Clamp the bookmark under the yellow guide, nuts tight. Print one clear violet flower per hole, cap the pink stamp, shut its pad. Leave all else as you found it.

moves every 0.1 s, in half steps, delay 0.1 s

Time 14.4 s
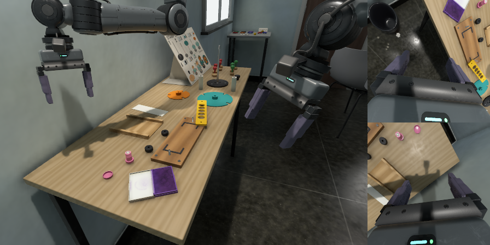C531 R418558386499599483424488436094e489514449 L543564346465594500455483588094e638493369

hold
B496502500
B484508500
B470516500
B460521501
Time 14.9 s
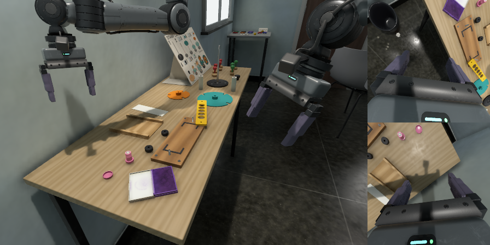C531 R423557390499599483424488436094e495514454 L548564351465593500455483588094e643493374

B457523501
B460522501
B469517500
B483509500
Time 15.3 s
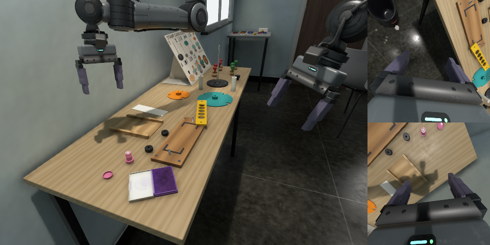C531 R440558404499599483424488436094e510514466 L565564364465594500455483588094e659493386

hold
hold
hold
hold
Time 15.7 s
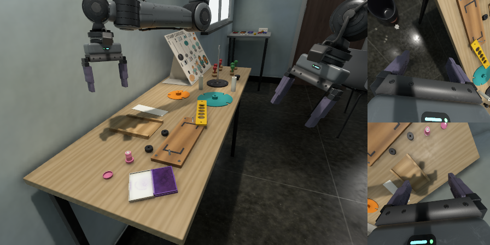C531 R439558404499599483424488436094e511514467 L564564364465594500455483588094e660493387

hold
hold
hold
hold
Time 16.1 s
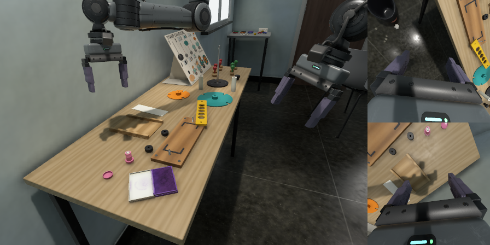C531 R440558404499599483424488436094e511514467 L565564364465594500455483588094e660493387

R500500500500478504470
R500500500501452509500
R500500500500426512500
R500500500501406516500
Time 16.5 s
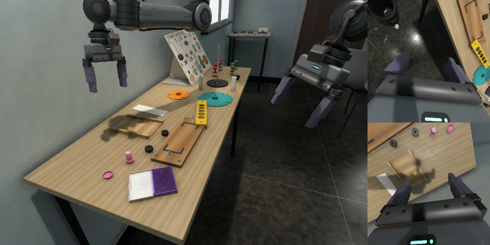C531 R440558404499599483451485414080e512514467 L565564364465594500455483588094e660493387

R500500500502398518500
R500500500502398518500
R500500500502396518500
R500500500502396518500
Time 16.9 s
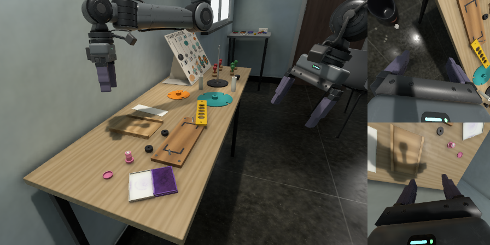C531 R440558404499599483519484403064e513514467 L565564364465594500455483588094e660493387

R500500500501396516500
R500500500501396516500
R500500500502398518500
R500500500502398518500
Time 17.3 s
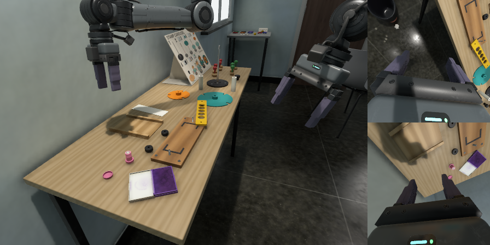C531 R440558404499599483590493456064e513513464 L565564364465594500455483588094e660493387

R501500502502398518500
R507500503500396519500
R520508514496400521500
R538516524494402520500
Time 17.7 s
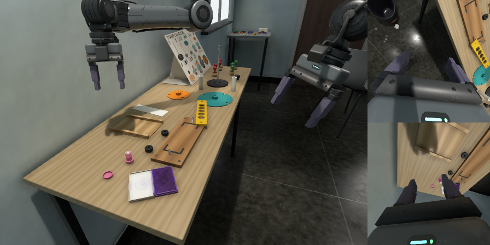C531 R442558405498598481594509532064e513513464 L564564364465594500455483588094e660493387

R553522533492404521500
R560522536489406523500
R562524540490408525500
R562524540489408528500e548512548
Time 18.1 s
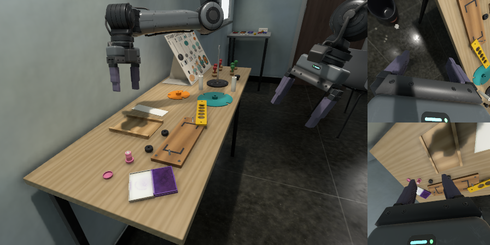C531 R454563413497596472546526585064e525515468 L565564364465594500455483588094e660493387

R560524541488408531500e533516585
R562524540489410532500e517514628
R560524541491410536500e513504654
R562524540491410539500e515488658
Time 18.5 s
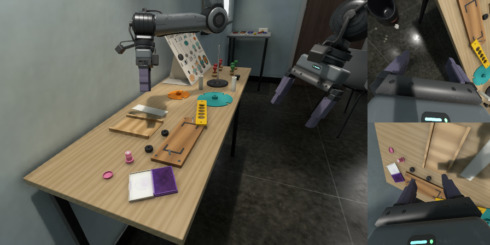C531 R466568421496593463482536592064e530518485 L565564364465594500455483588094e660493387

R564522538489412540500e518474648
R564522538488414542500e518462637
R561522538489416547500e517454623
R557522535491422546500e502450611
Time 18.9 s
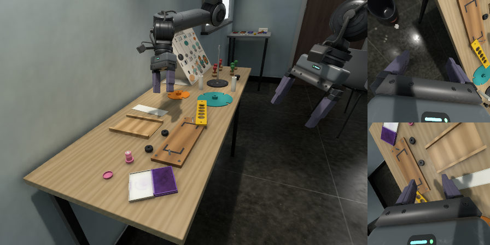C531 R482573430495588452415521548064e534510524 L565564364465594500455483588094e660493387

R535514523493452528500e492464571
R510504508496484509500e492486526
hold
hold
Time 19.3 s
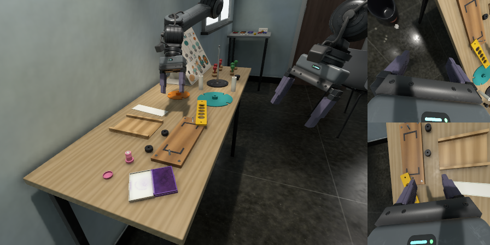C531 R487575433495585448405511528064e533506533 L565564364465594500455483588094e660493387

R529512520494480513500e485468549
R560522541489462523500e469436592
R579528557484472519500e477428589
R585530554480490510500e477432573
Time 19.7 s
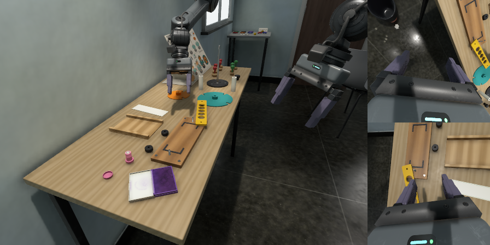C531 R497579441495580441400501510064e529495548 L565564365465594500455483588094e660494387

R585530551482498504500e457440557
R578526551482500502500e448454537
R557520540487500501500e461472521
R536512525491500501500e479488508
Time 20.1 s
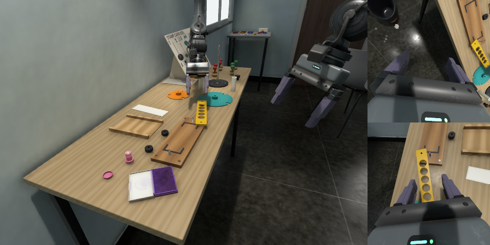C531 R513584450494573432400500509064e521486556 L565564364465594500455483588094e660493387

R517506508e492496502
R504502502e497498499
hold
hold
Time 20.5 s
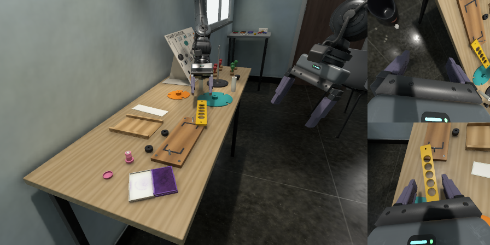C531 R516585452494571430400500509064e519484557 L565564364465594500455483588094e660493387

hold
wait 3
R500508488498500501489e488512491
R500518477497500502500e473524479
R496528463497502502500e465534465
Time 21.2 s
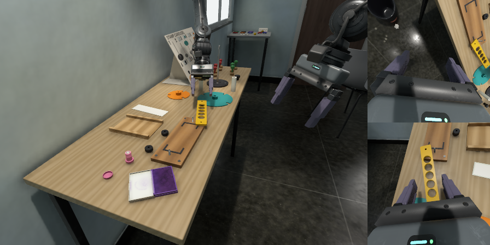C531 R516587451494570429400500509064e518485556 L565564365465594500455483588094e660493387

R495534454494502501500e464540456
R497536457494500501500e470540455
R499534468497500502500e476532461
R498528482498500501500e485522472
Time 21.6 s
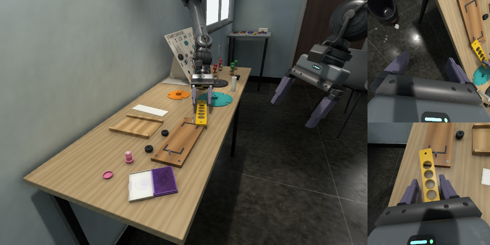C531 R516595441492567426400499510053e509495545 L565564364465594500455483588094e660494387

R498520492e488512481
R500514500e488506488
R501508502e488504491
R500504500
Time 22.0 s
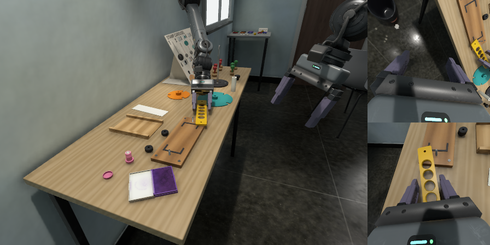C531 R515598440492567426400498509053e507497542 L565564364465594500455483588094e660493387

hold
hold
R500500500500500500483
hold
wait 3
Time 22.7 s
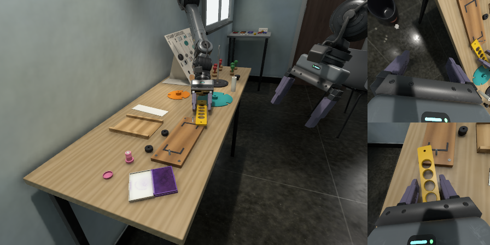C531 R515599440492567426400498509043e506497542 L565564364465594500455483588094e660493387

hold
hold
R500500500500500500493
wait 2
R500484500500500500504e483492503
R500468500e468484505
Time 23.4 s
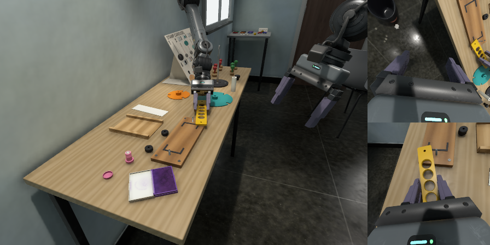C531 R515598440492567426400498509041e506497542 L565564364465594500455483588094e660493387

R499454494e469480510
R499448484500502500500
R504460457502506499500
R504478430502512499500
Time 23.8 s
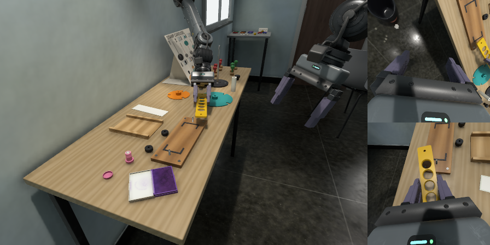C531 R515588436491567427401499512041e501495543 L565564365465594500455483588094e660493387

R504490406502514499500
R505498401502514499500e526554435
R502500400502514499500e504552418
R502500400503516498500e486546405
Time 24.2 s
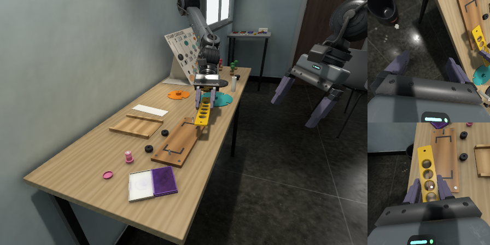C531 R516587417484568429402499521041e506503534 L565564364465594500455483588094e660494387

R502500400503516498500e490540400
R503500402502514499500e499534402
R503504409502514499500e506528407
R501510422502512499500e506520414
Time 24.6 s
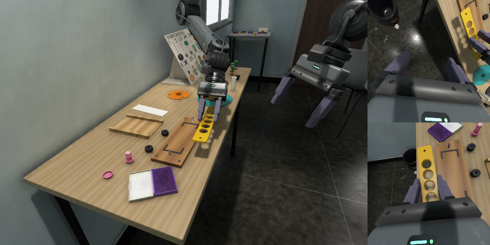C531 R517587393476570433406500534041e505514507 L565564364465594500455483588094e660493387

R502524450502508499500e507512439
R501536478
R502544496
R500544500
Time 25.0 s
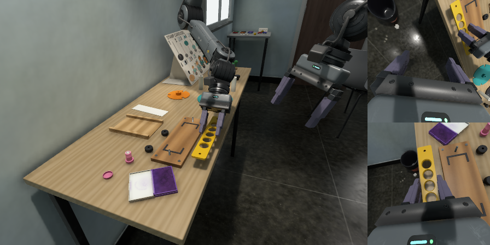C531 R517593386474571434407500537041e507516498 L565564364465594500455483588094e660493387

R500532500
R500520500
R500510500
R500502500
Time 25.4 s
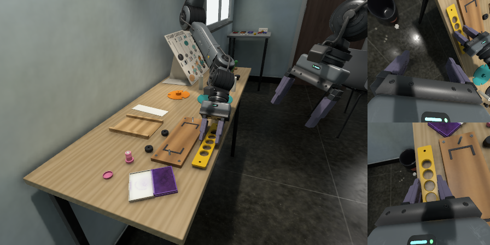C531 R517600386474571434407500537041e509516495 L565564364465594500455483588094e660493387

hold
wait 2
R500502500
R500506500
R500508500
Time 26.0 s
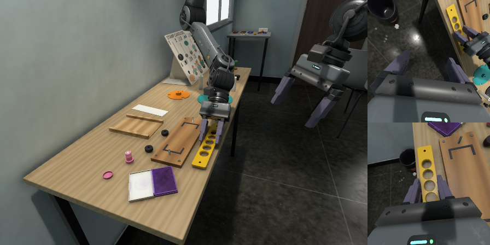C531 R517600386474571434407500537041e509516495 L565564364465594500455483588094e660493387

R500508500
R500506500
R500500500
hold
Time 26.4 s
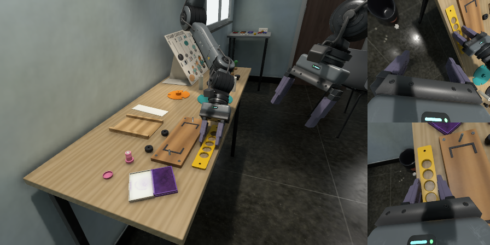C531 R517601386474570434407500537041e510516494 L565564364465594500455483588094e660493387

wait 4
R499500498500500500513
R497500499
hold
R500500500
hold
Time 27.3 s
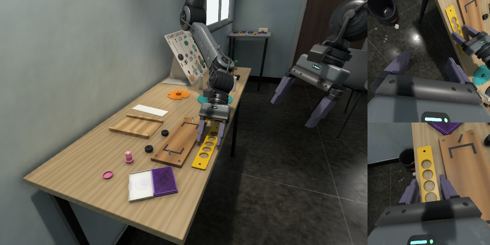C531 R517601386474571434407500537054e509516494 L565564364465594500455483588094e660493387

R502490499
R500474500
R498458504502502499500
R495446508502506499518
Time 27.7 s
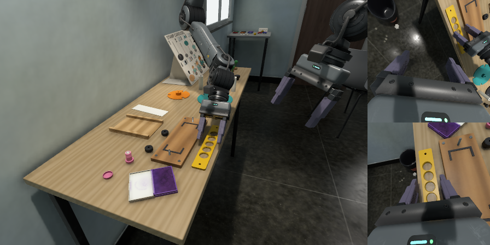C531 R517597386474571434407500537054e508516495 L565564364465594500455483588094e660493387

R482456520504516495500
R467476539508528490500
R457492552512538488500
R452500560513544487500
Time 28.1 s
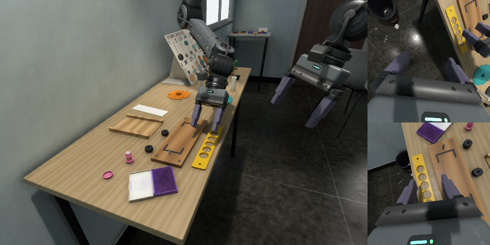C531 R512589392468575442414503551070e506515501 L565564364465594500455483588094e660493387

R453502562513548487500e524502520
R452502563513548487500e524502516
R453502564511548491500e519502507
R450500564510548496500
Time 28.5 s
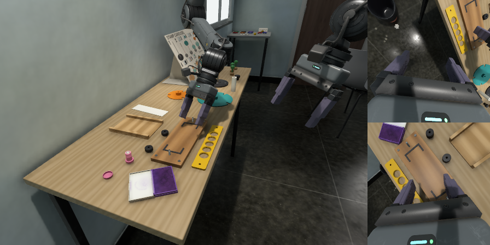C531 R499590408458584466442504581072e511515506 L565564364465594500455483588094e660493387

R451500561509550499500
R451500561508550502500
R451500561508550505500
R452500563506550506500
